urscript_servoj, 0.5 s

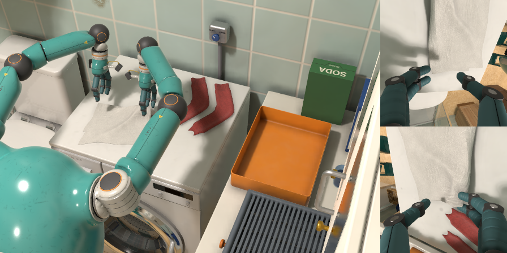R joints 119 36 -75 55 106 -108 39, 563 -80 924, -31 -4 -95, 94 15 -31, 52, tips 0 -35 145, 12 36 146, -12 33 146. L joints 119 44 -79 60 -67 105 -127, 565 113 930, -32 -4 -95, -94 -15 32, 50, tips 0 34 145, 12 -33 146, -12 -33 147. Torso joints 383. Base. Camera -564 -744 2181, 63 28 -72, 37 -93 -3
servoj([2.0758, 0.6282, -1.3126, 0.9662, 1.8573, -1.8936, 0.6798]) # right
rq_move(150) # right
set_thumb([0.000, -0.035, 0.145]) # right
set_index([0.012, 0.036, 0.146]) # right
set_middle([-0.012, 0.033, 0.146]) # right
servoj([2.0853, 0.7599, -1.3796, 1.0433, -1.1737, 1.8247, -2.2082]) # left
rq_move(154) # left
set_thumb([0.000, 0.034, 0.145]) # left
set_index([0.012, -0.033, 0.146]) # left
set_middle([-0.012, -0.033, 0.147]) # left
set_torso([0.383])
set_base([0.000, 0.000, 0.0000])

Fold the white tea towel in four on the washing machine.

servoj([2.0647, 0.7878, -1.2516, 1.4273, 1.7511, -1.8048, 0.3610]) # right
rq_move(152) # right
set_index([0.012, 0.034, 0.146]) # right
set_middle([-0.012, 0.034, 0.146]) # right
servoj([2.1118, 1.0061, -1.3792, 1.5492, -1.2166, 1.5755, -1.3768]) # left
rq_move(152) # left
set_index([0.012, -0.033, 0.147]) # left
